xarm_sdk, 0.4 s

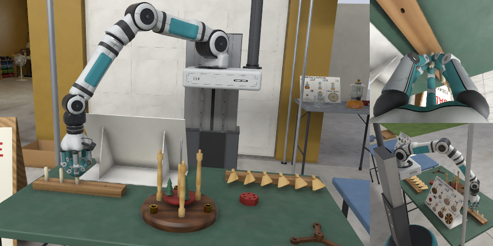R 472 -445 72, 0 0 -100, 11 -99 0, 9, tips 0 -13 146, 12 -4 147, 7 10 146, -7 10 147, -12 -4 147. Base. Camera 1560 106 529, -97 -14 -22, -15 99 3
arm.set_servo_cartesian([471.8, -444.6, 72.2, -179.9, -0.2, 6.0])
arm.set_gripper_position(50)
arm.move_thumb(0.0, -13.2, 146.2)
arm.move_index(12.2, -4.0, 147.2)
arm.move_middle(7.5, 10.0, 146.2)
arm.move_ring(-7.2, 9.7, 147.2)
arm.move_little(-12.0, -4.0, 146.7)
base.move(0.0, 0.0, 0.0)

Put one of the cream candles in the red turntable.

arm.set_servo_cartesian([472.7, -445.2, 79.4, -179.9, -0.2, 6.0])
arm.set_gripper_position(0)
arm.move_thumb(0.0, 3.3, 136.4)
arm.move_index(-13.3, 4.2, 129.9)
arm.move_middle(-5.9, -8.4, 130.9)
arm.move_ring(8.6, -12.0, 129.4)
arm.move_little(11.6, 3.8, 130.0)
base.move(0.1, 0.0, 0.0)
